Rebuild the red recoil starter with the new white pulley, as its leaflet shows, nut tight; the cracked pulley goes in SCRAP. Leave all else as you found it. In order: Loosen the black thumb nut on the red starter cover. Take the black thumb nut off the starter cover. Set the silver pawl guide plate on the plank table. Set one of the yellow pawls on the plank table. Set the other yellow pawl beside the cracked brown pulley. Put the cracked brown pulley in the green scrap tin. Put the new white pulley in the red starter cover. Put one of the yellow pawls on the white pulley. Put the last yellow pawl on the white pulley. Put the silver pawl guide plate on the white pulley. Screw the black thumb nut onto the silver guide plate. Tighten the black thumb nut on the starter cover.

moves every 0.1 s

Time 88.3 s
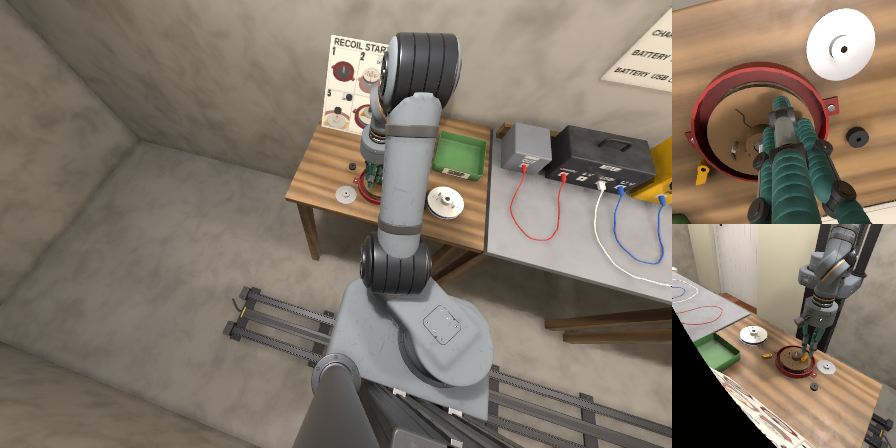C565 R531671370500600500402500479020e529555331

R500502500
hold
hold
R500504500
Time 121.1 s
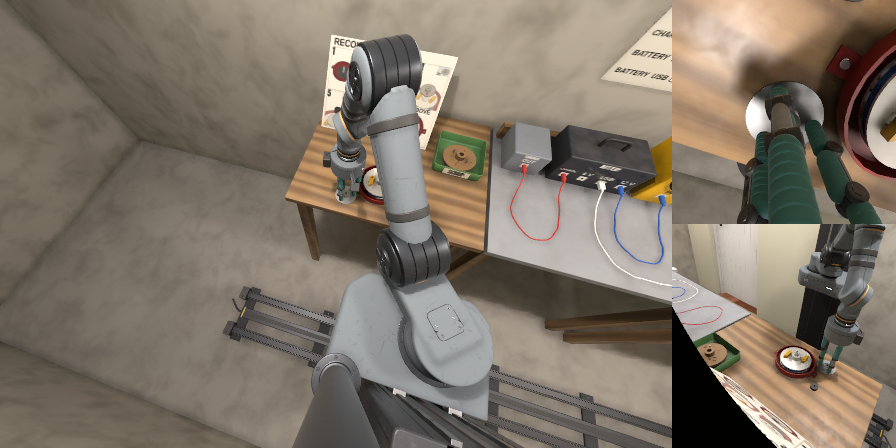C565 R510685367500600500561500580036e519561339

hold
hold
hold
R500490500
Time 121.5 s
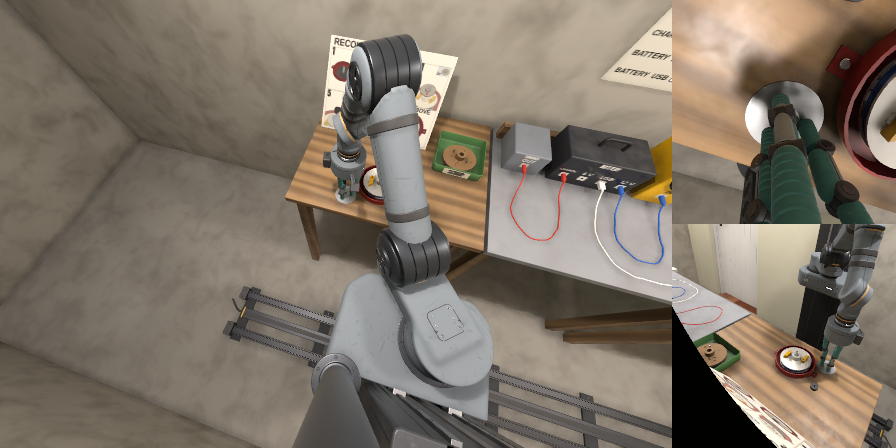C565 R510684367500600500561500580024e519560339

R500479500500498500500
R502466501500492500500
R507458502500486500500
R519458506499482500500
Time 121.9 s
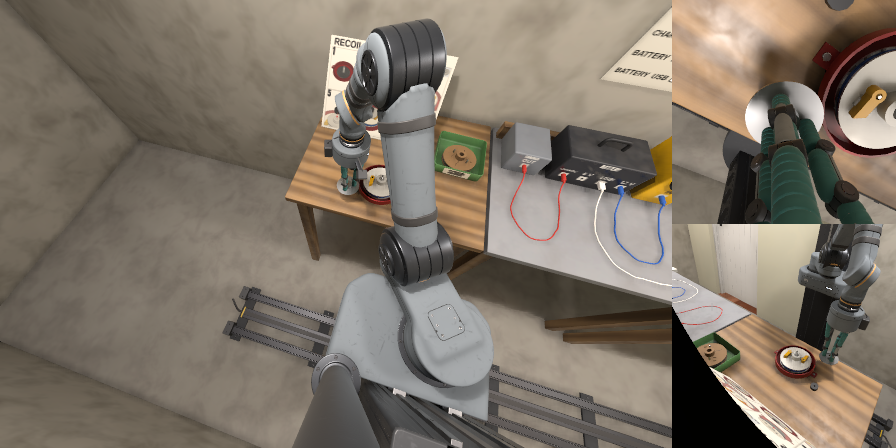C565 R513669368500600501548500588024e523552331

R532464509499481500500
R545479512499482500500
R551494514500482500500
R549506514500482500500
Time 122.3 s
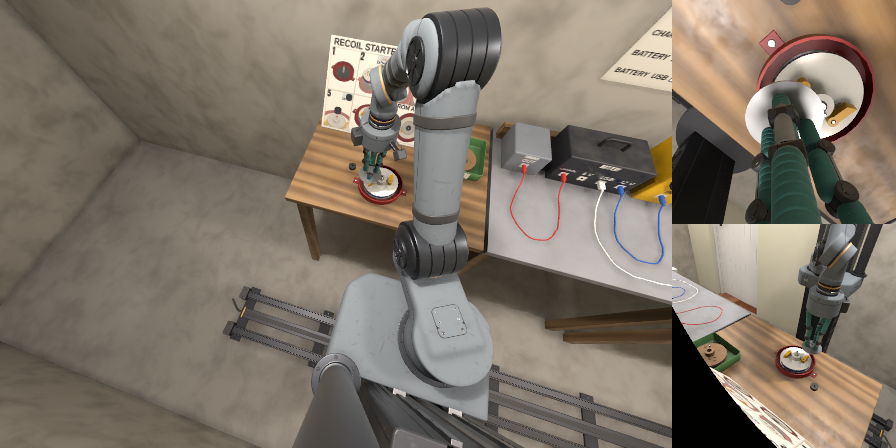C565 R532662373499600500522500598024e536549330

R542511512500483499500
R524511507500489499500
R508509502
hold
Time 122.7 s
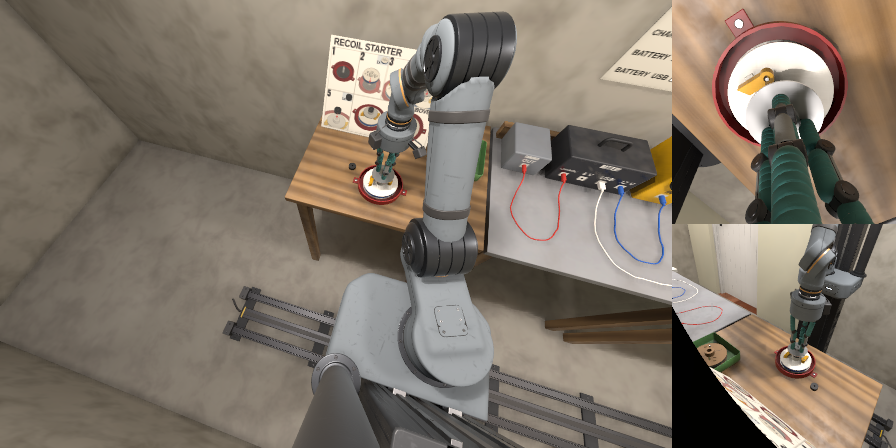C565 R541666375500600499508501600024e544551334

R499501500
hold
hold
R500500500
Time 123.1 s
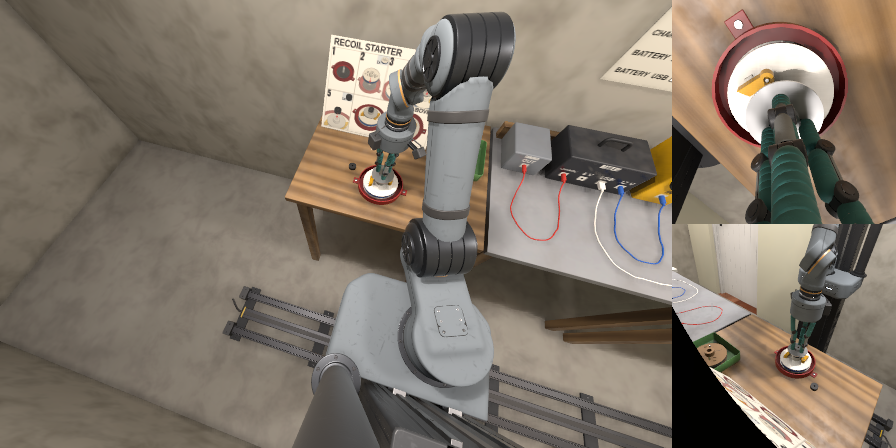C565 R541666376500600499509501600024e544551334

R500502500
R500507500
R500511499
R500513499
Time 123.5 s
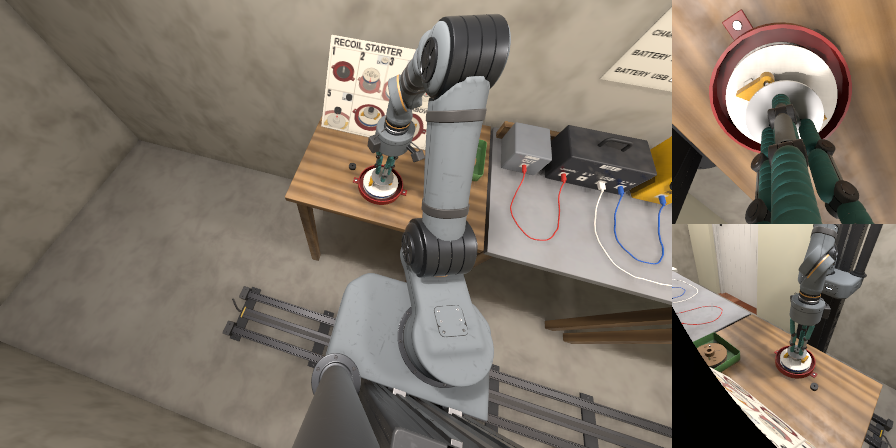C565 R541670375500600499509501600024e544553336

R500512500
R500507500
hold
hold
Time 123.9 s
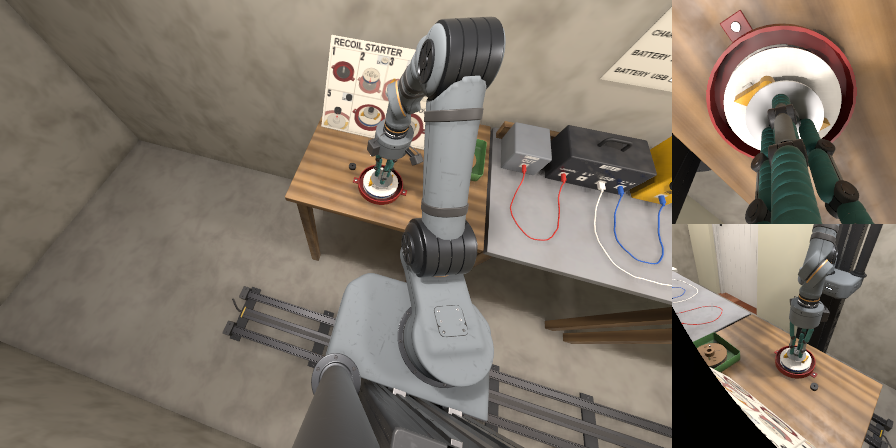C565 R541672376500600500509500600024e543554338

R500501500500500500511
hold
hold
hold
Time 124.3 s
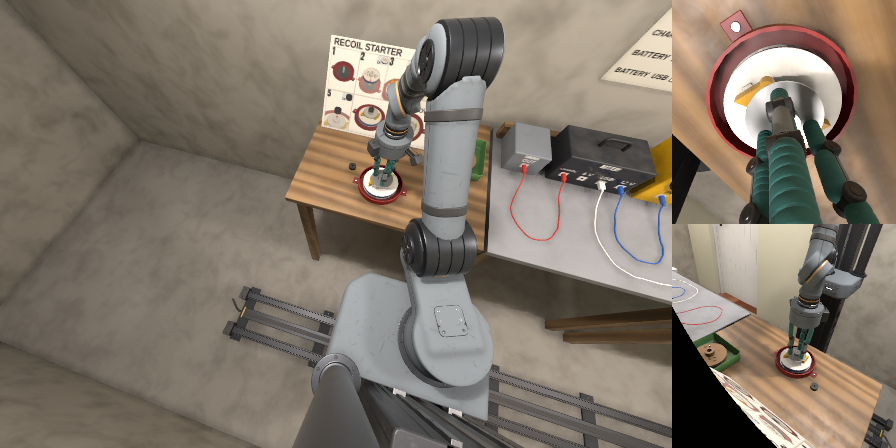C565 R541673375500600500509500600035e543554338

R500500500
hold
R500494500
R500484500
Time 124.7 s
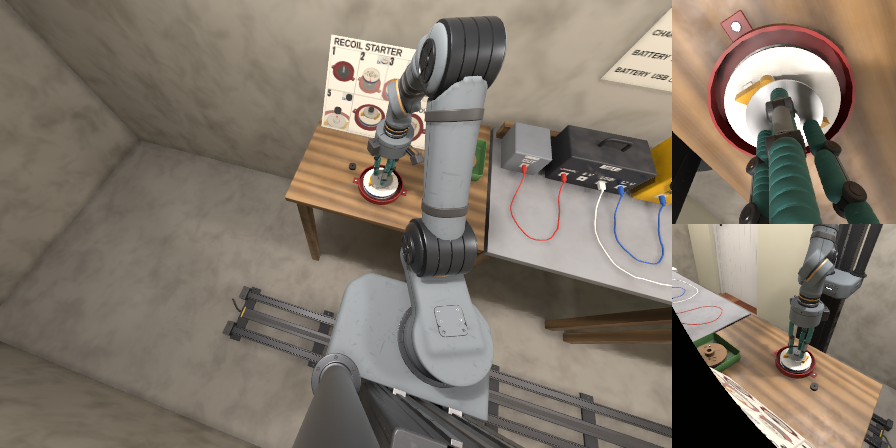C565 R541671375500600500509500600035e543554337

R493480506500496500507
R481483517500488500500
R469490527500483500500
R462497533500482500500
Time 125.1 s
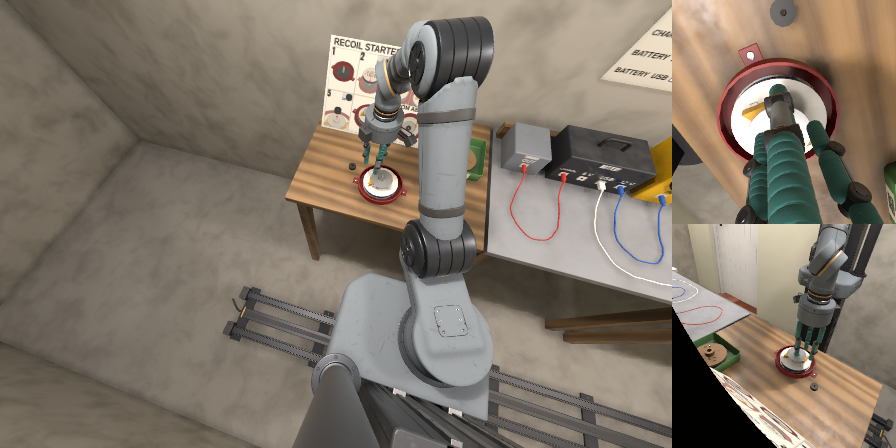C565 R531664384500600500490500600042e540554337

R461506534500482500500
R465518531500482500500
R473527524501481500500
R486532513501481501500
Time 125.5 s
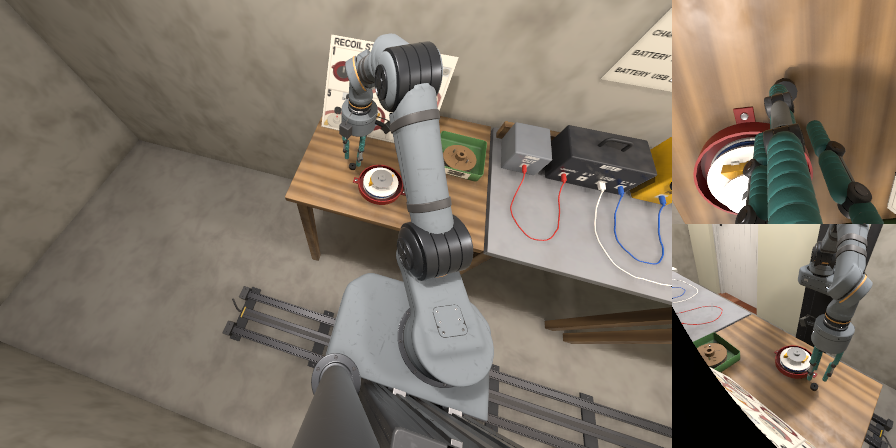C565 R518673396501600499463502593042e530567347

R495525505501486501500
R500512502
hold
R501500500501500500500
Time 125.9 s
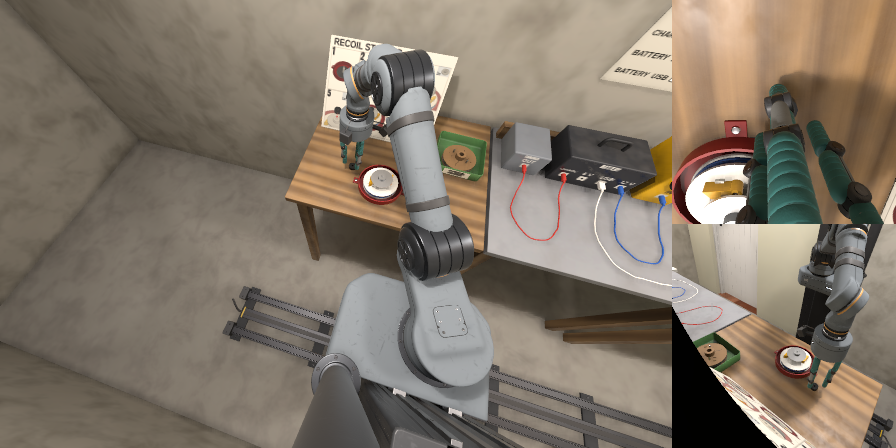C565 R517677397500600499455501589042e529572350

hold
hold
R500507500
R499514500
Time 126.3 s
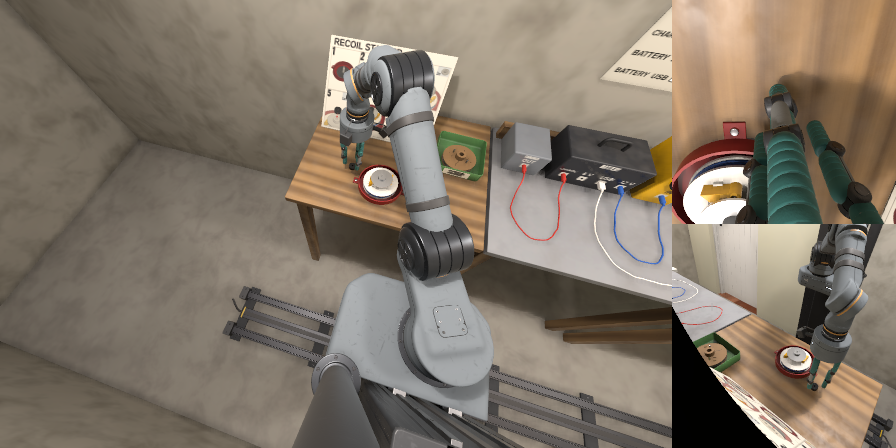C565 R517680397500600500455501589042e529572350

R499517500
R499515500
R500510500
R500504500500500500460
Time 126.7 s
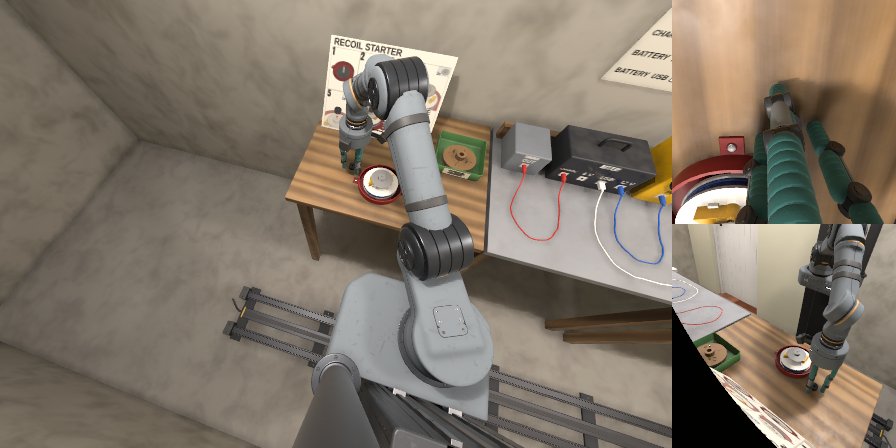C565 R517685397500600500455501589042e529576352

R500501500500500500460
R500500500500500500460
R500500500500500500462
hold
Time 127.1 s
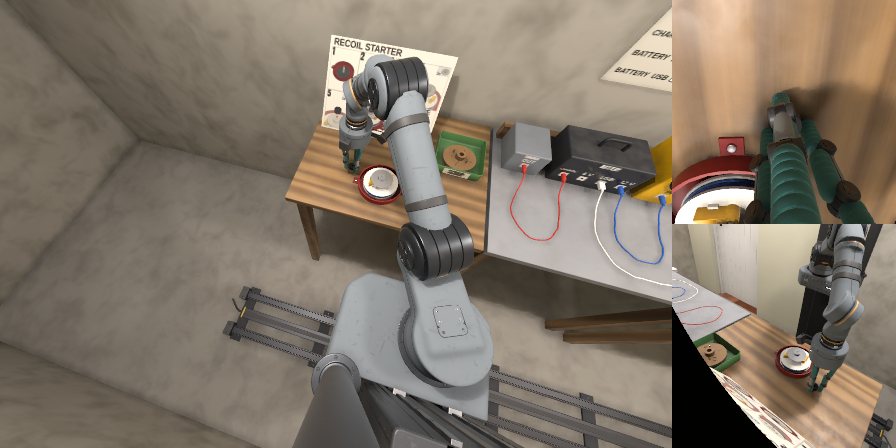C565 R517685397500600499455501589026e528576352

hold
hold
hold
hold
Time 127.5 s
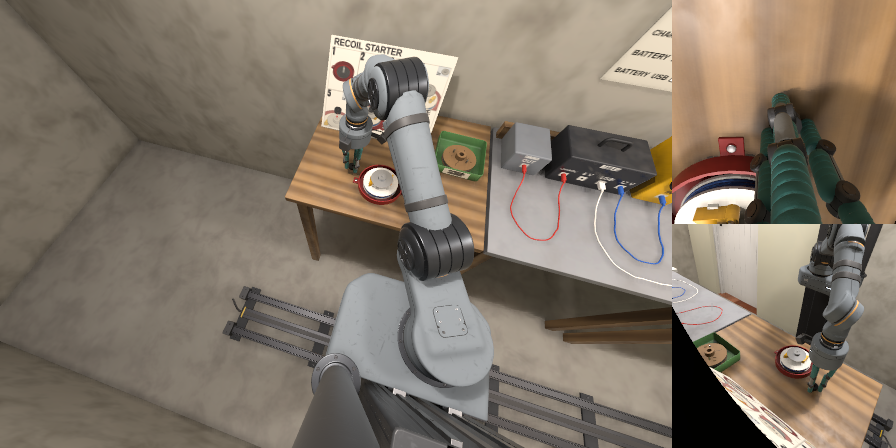C565 R517685397500600499455501589026e528576352

R500491500
R501479499500499500500
R502466497500494500500
R505458495500488500500
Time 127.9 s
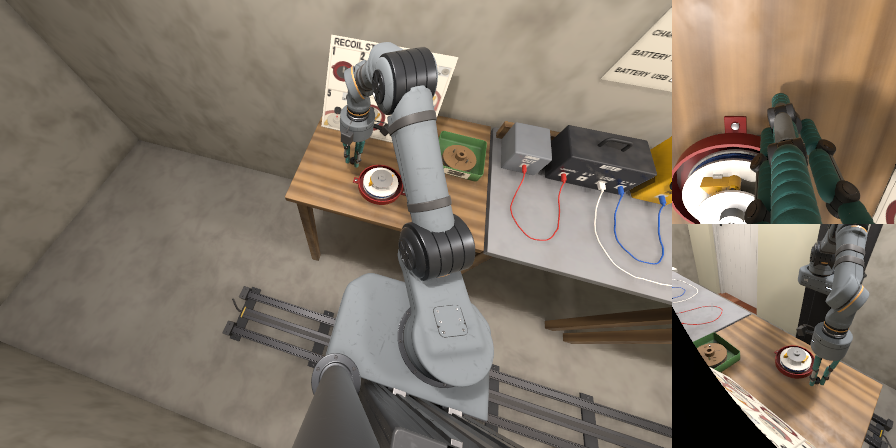C565 R517674396500600501449500586026e530570349

R515458487499485500500e511469481
R526465478499485500500
R535479470499486500500
R540494465499486499500
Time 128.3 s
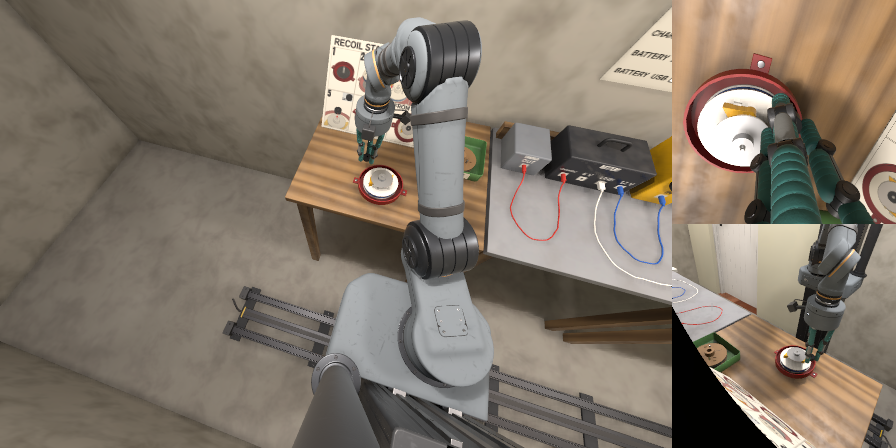C565 R530662386500600501431499573026e537556339

R539505466499485500500
R532511471499486500500
R519512482498492500500
R506509494
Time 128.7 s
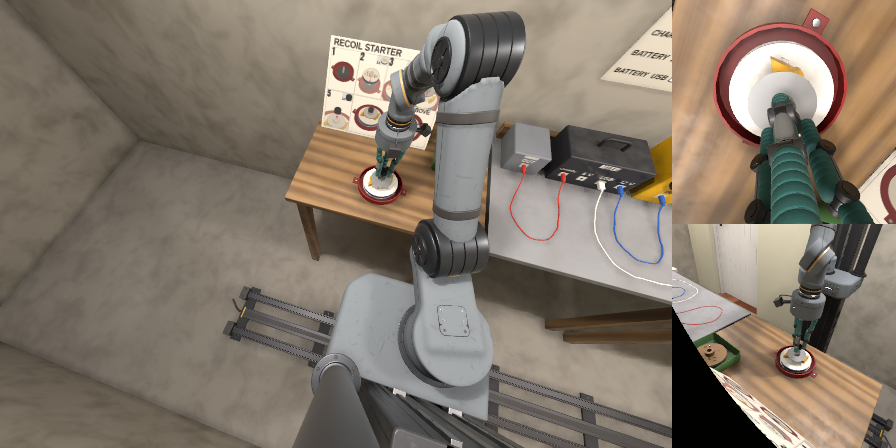C565 R541666375499600500421500561026e546551334

R500506499499500499500
hold
hold
hold
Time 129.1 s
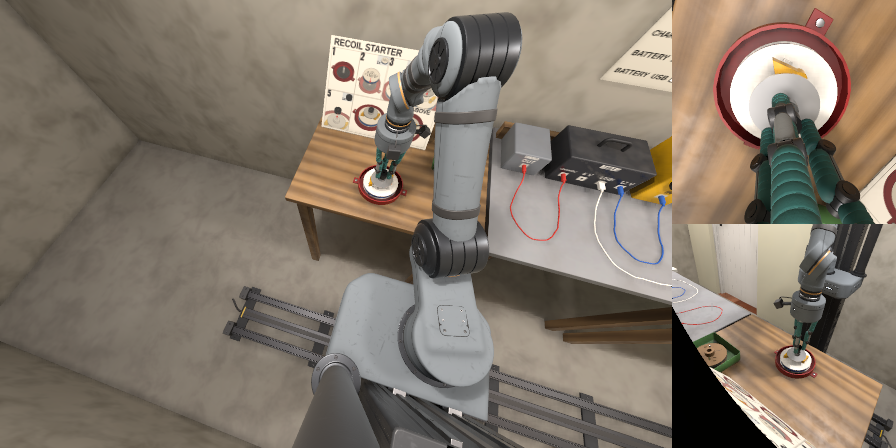C565 R541667375500600499421501561026e546552335

R500501501
R499502502
R500504502
R500506500
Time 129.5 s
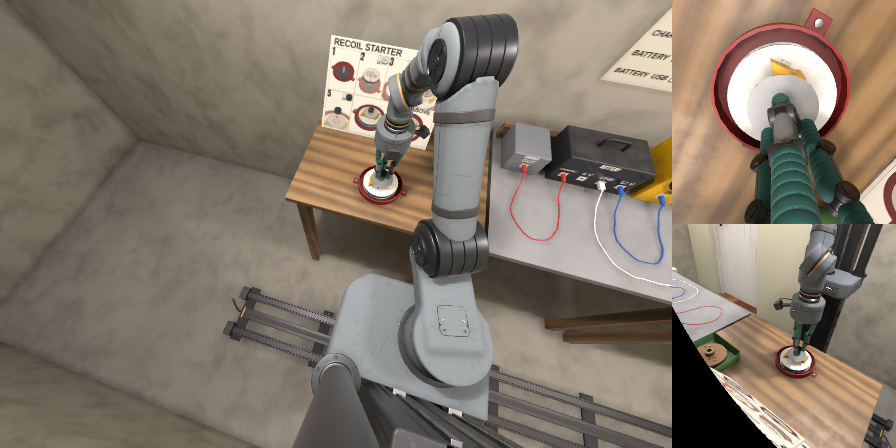C565 R541668376500600499421501561026e546553336

R500504500
hold
hold
R500500500500521500500
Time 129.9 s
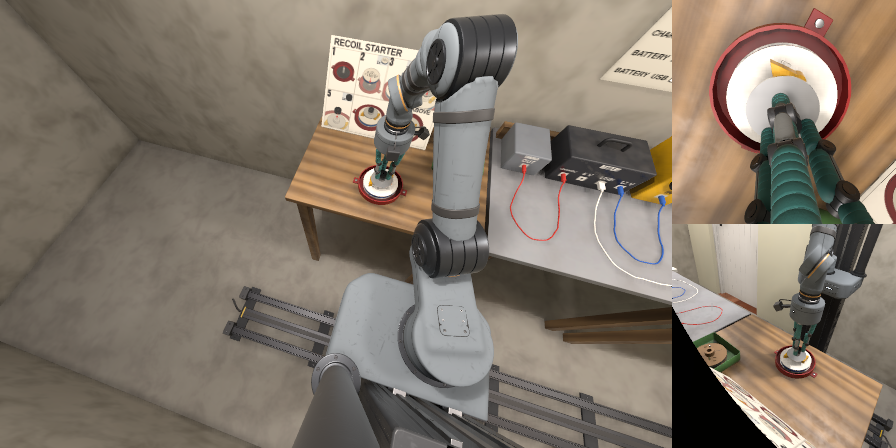C565 R541669376500600499423501564026e546553336

R500500500500543500500
R500500500500551500500
R500500500500551500500
R500500500500551500500
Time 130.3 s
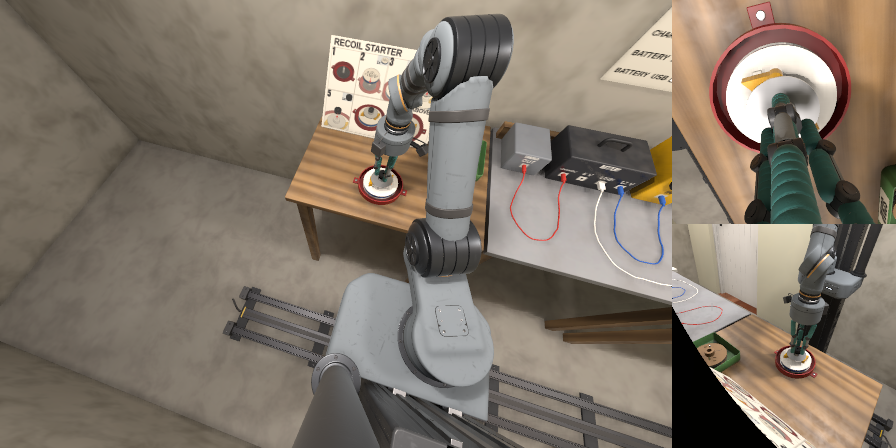C565 R541669376500600499479501598026e544553336

R500500500500551500500
R500500500500551500500
R500500500500551500500
R500500500500551500500
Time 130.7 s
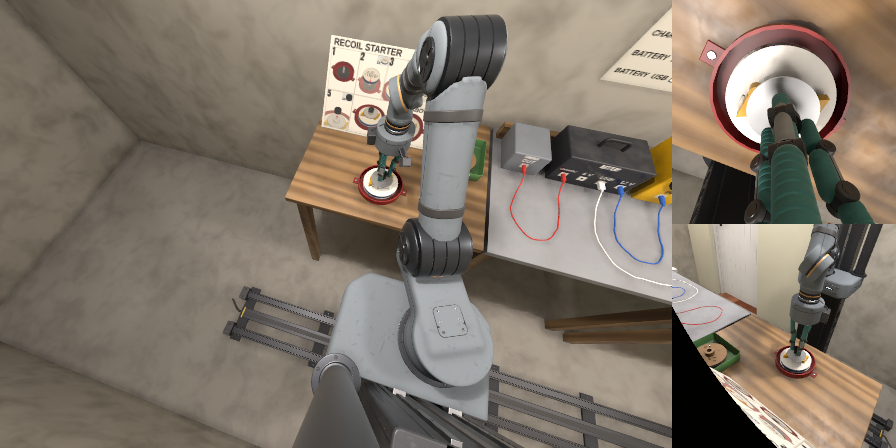C565 R541669376500600500562500579026e543553336

R500500500500551500500e492501499
R500500500500551500500
R500500500500551499500
R500500500500551500500
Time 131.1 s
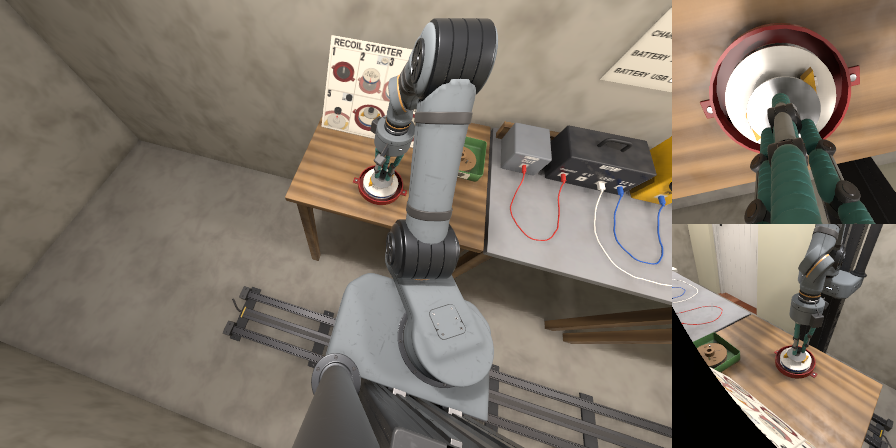C565 R541669376500600500597500522026e540553335

R500500500500551500500
R500500500500550499500
R500500500500551500500
R500500500500551500500
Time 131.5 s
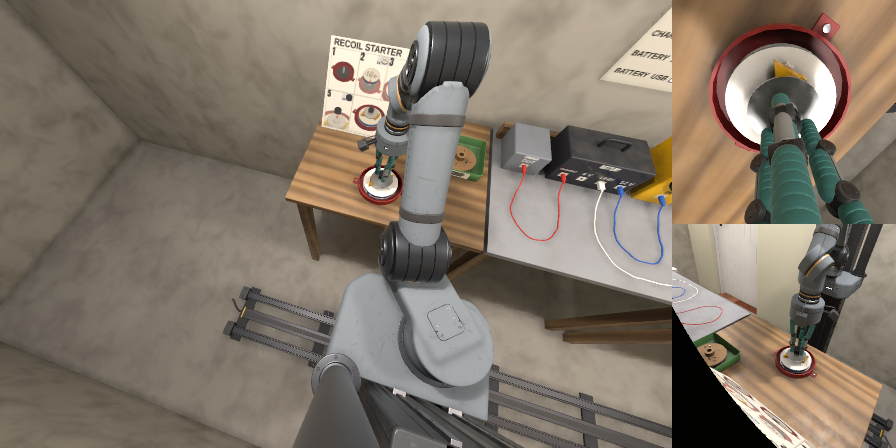C565 R541669376500600500585500448026e538554335

R500501500500551500500
R500501500500551500500
R500500500500551500500
R500501500500551500500
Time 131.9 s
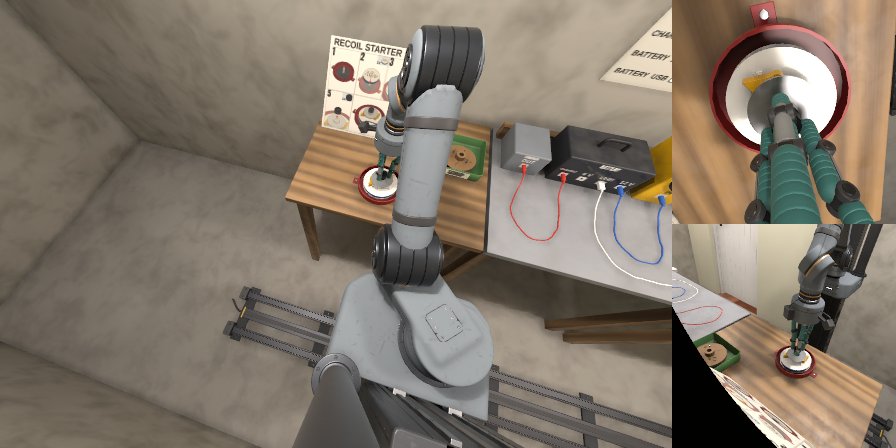C565 R541669375500600500515500401026e537555334

R500501500500551500500
R500501500500551500500
R500501500500551500500
R500501500500551500500
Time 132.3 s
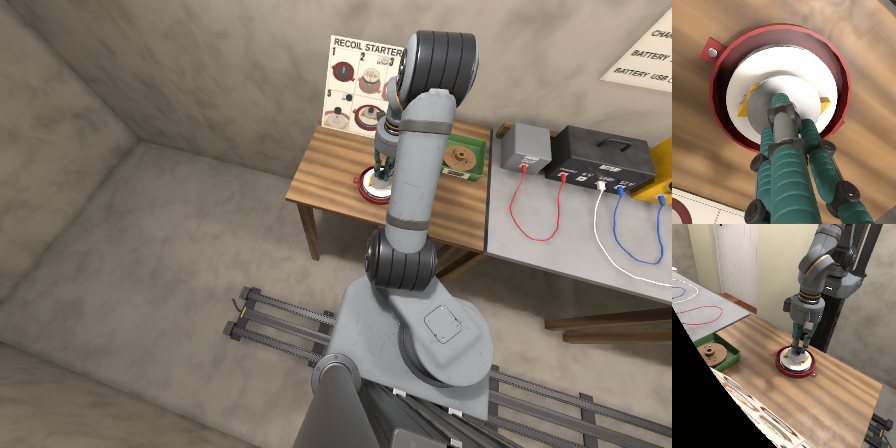C565 R541669376500600500441500419026e535556333

R500501500500551500500
R500501500500551500500
R500501500500549500500
R500501500500537500500
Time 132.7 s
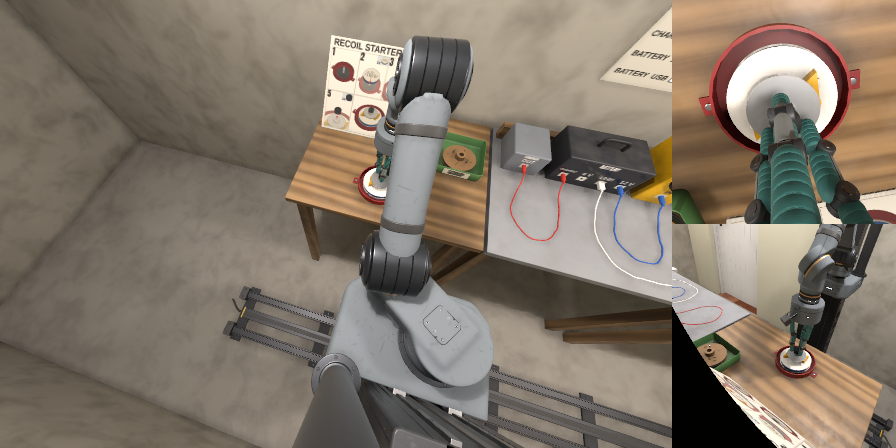C565 R541669376500600500402500479026e534557332

R500501500500524500511
R500501500500512500500
R500501500500504500500
hold
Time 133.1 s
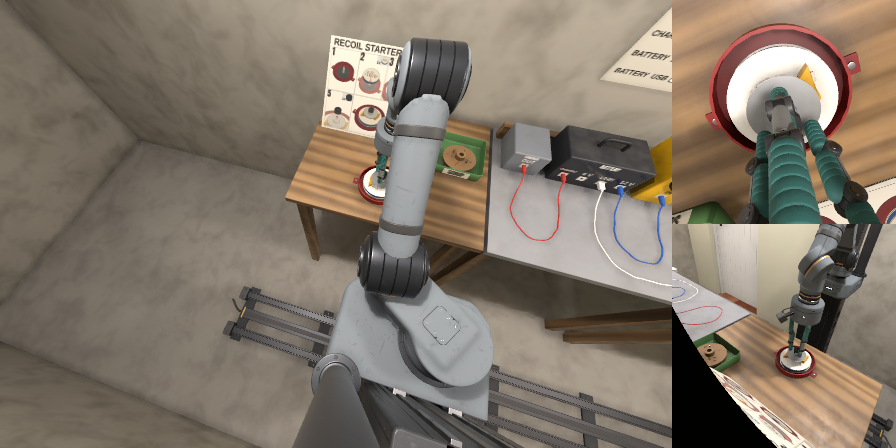C565 R541670375500600500400500496037e534558332

hold
hold
R500499500500477500500
R500499500500455500500
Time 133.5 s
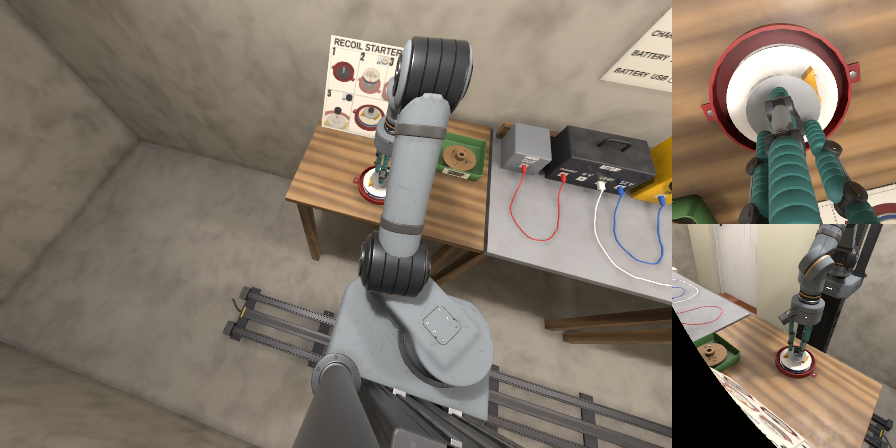C565 R541669375500600500404500472037e534557332

R500500500500448500500
R500500500500447500500
R500500500500447500500
R500500500500447500500
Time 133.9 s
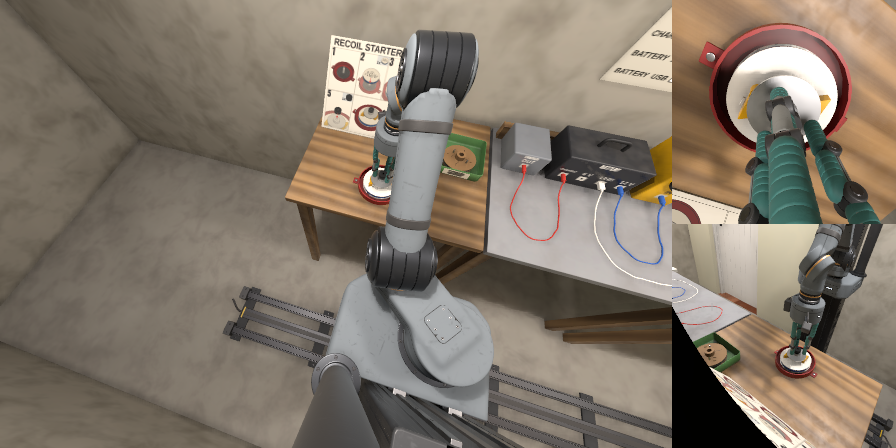C565 R541669375500600500453500412037e535556333

R500500500500447500500
R501500501500448500500
R501500500499448500500
R500500500499447501500e502500501
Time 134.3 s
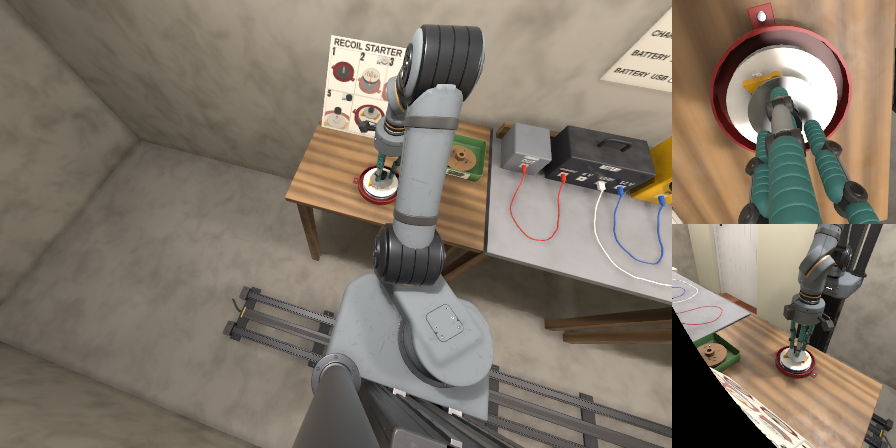C565 R541670376501600500521500402037e537555334

R500500500500447501500
R499499500500447500500
R500499500500448500500
R501500500500448500500
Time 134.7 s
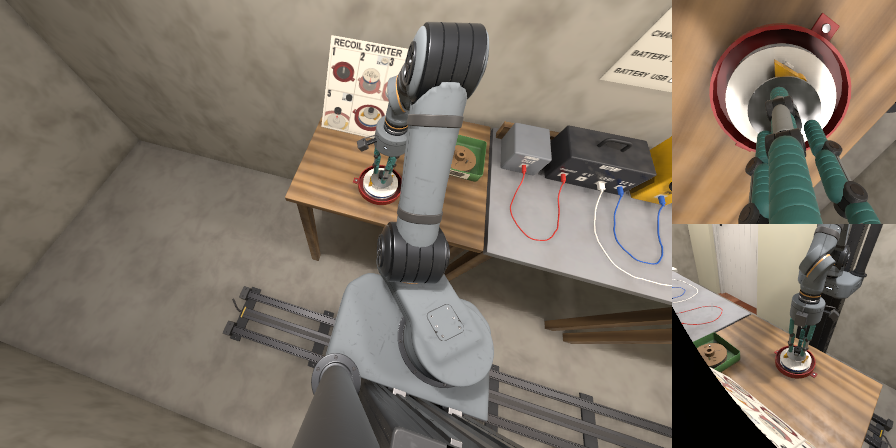C565 R541669376500600500590500456037e538554335

R500501500500447500500
R500500499499447500500
R500500499499447500500
R500500500500448501500
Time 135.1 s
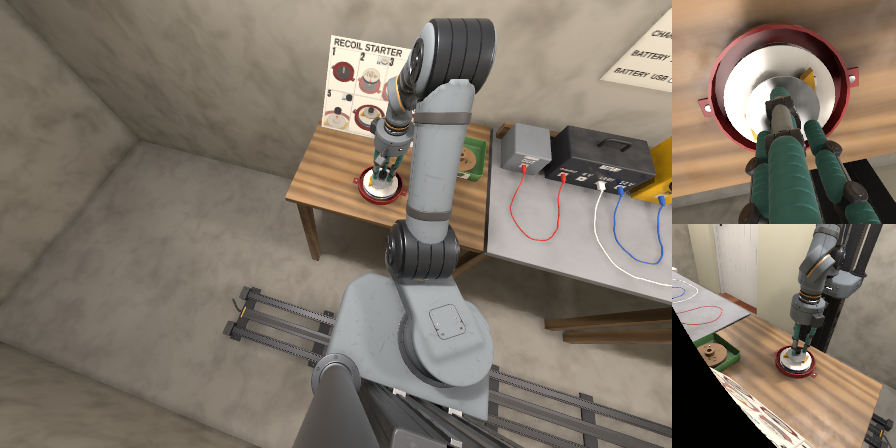C565 R541669375501600500594500535037e540553335

R500500500500448501500
R500500500500447500500
R500500500500447500500
R500500500499448500500
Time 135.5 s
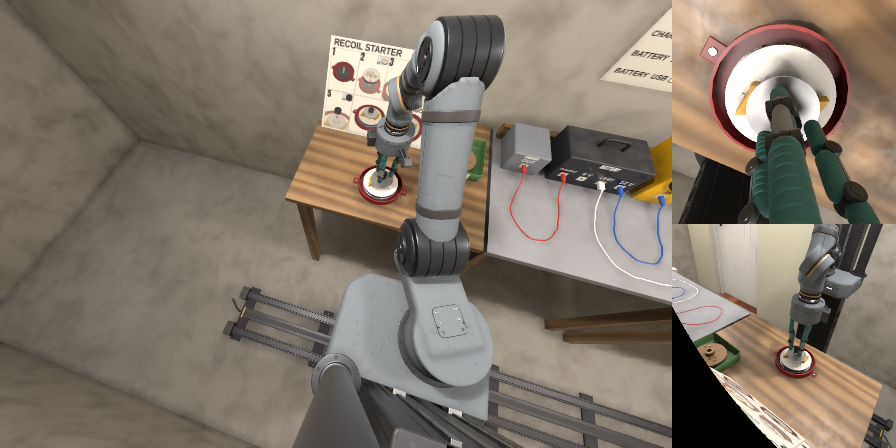C565 R541669375500600500541500591037e542553336

R500500500499448500500
R500500500500447500500
R500500500500447500500
R500500500500448500500
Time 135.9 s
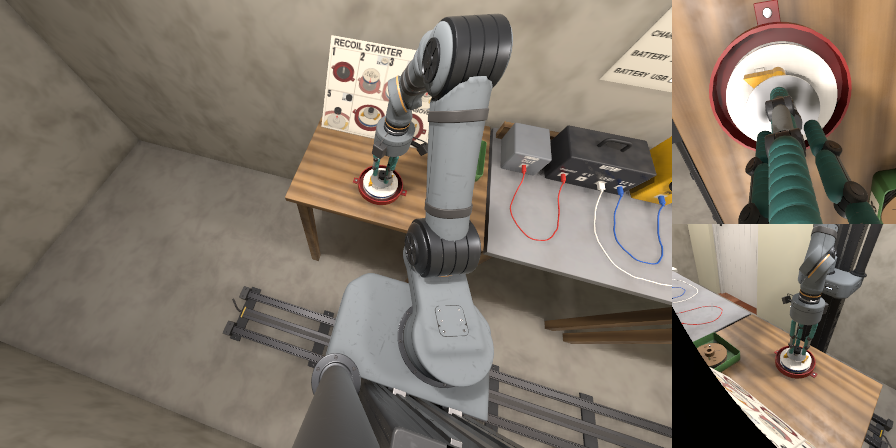C565 R541669376501600500462501593037e544553336

R500500500500448501500
R500500500500450501500
R500499500500462500500
R499500500500476500463
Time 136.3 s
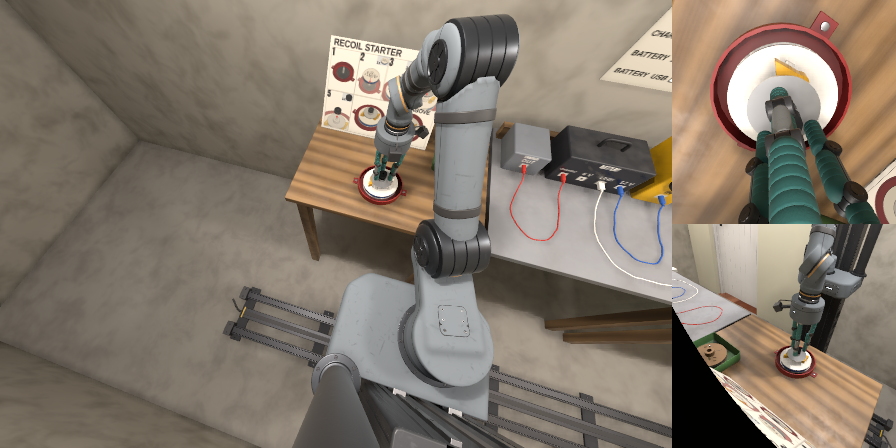C565 R541669376500600500414500551037e546553336

R499500500500488500500
R500500500
hold
hold
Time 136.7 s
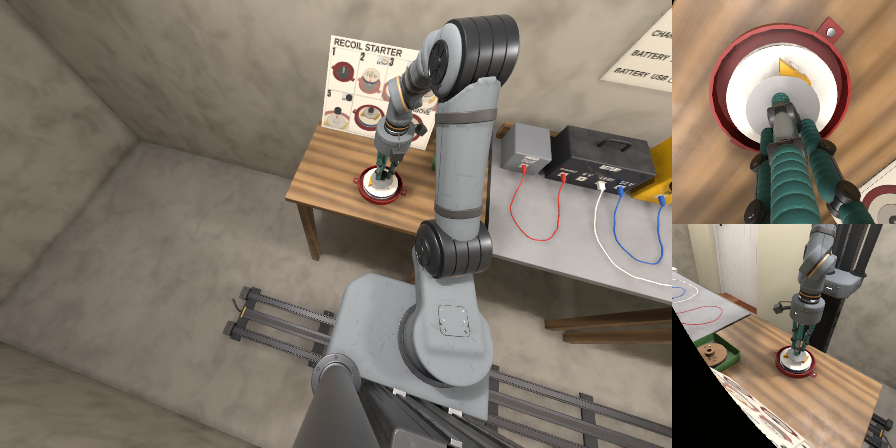C565 R541669376500600500411500545026e546553336

hold
hold
R500500499500522500500
R500500499500544500500
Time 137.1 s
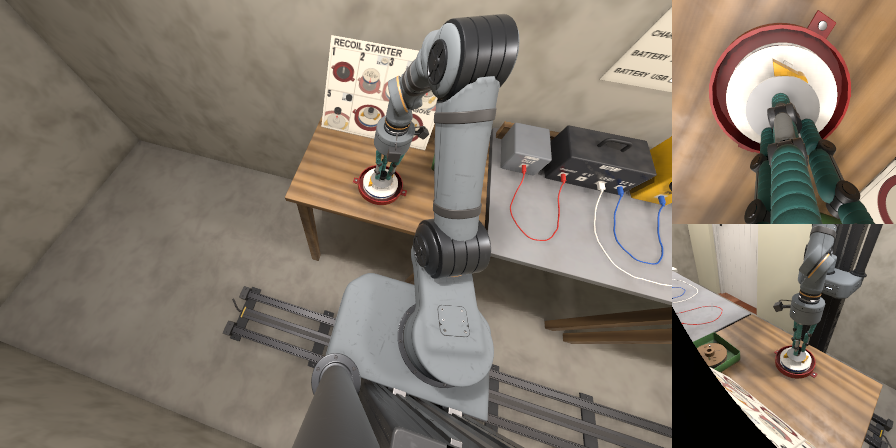C565 R541669376500600500418500557026e546553336

R500500499500552500500
R500500499500553500500
R500500500500553500500
R500500500500553500500e493500499
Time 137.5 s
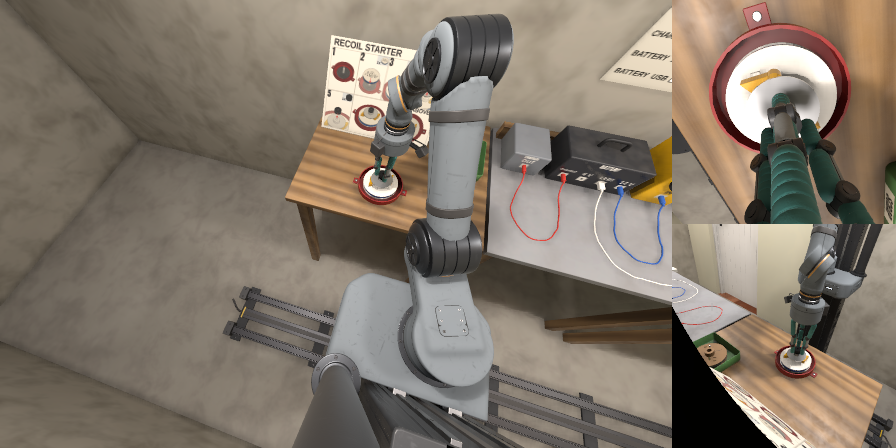C565 R541669376500600500493500600026e544553336

R500500500500553500500
R500500500500553500500
R500500500500552500500
R500500500500552500500
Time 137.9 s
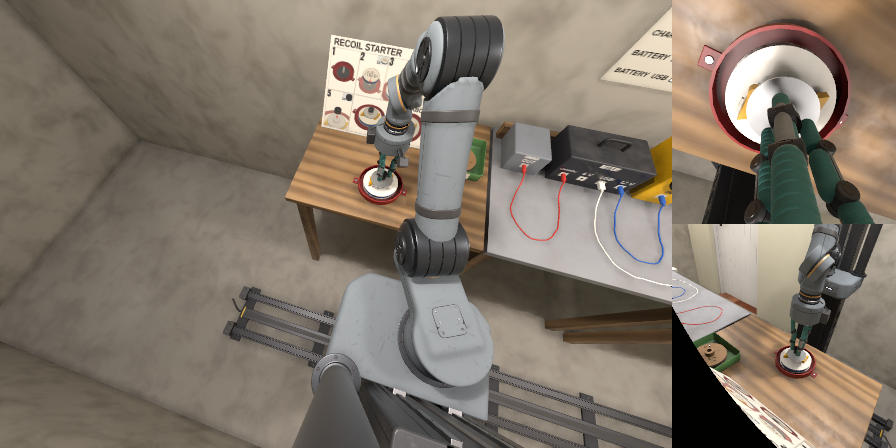C565 R541669376500600499567500575026e542553336

R500500500500553500500
R500500500500553500500
R500500500500553500500
R500500500500552500500
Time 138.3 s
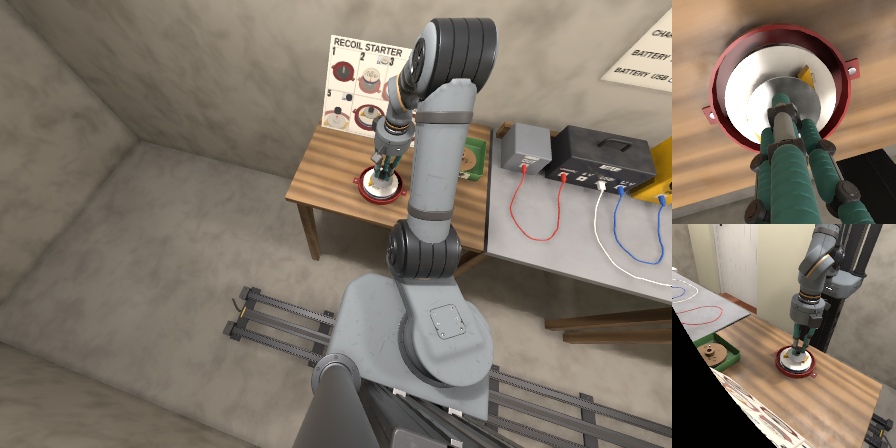C565 R541669376500600499600500503026e540553336

R500500500500552500500
R500500500500553500500
R500500500500553500500
R500500500500553500500
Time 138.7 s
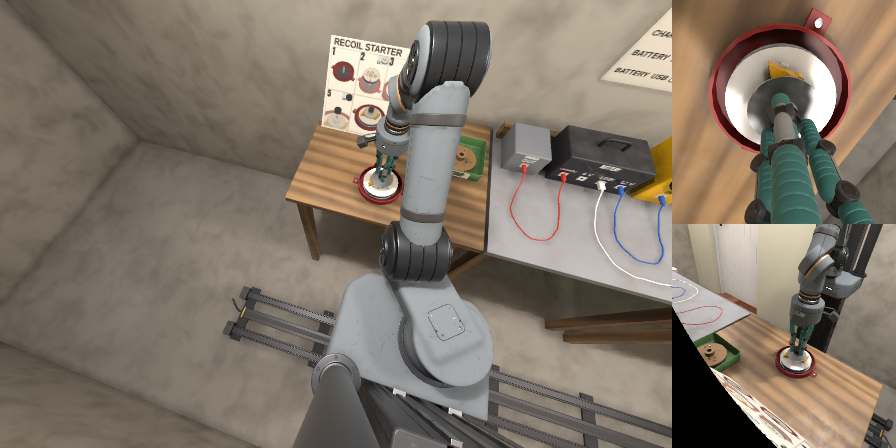C565 R541669376500600499572500431026e539554335

R500500500500552500500
R500500500500552500500
R500500500500553500500
R500500500500553499500e492504496
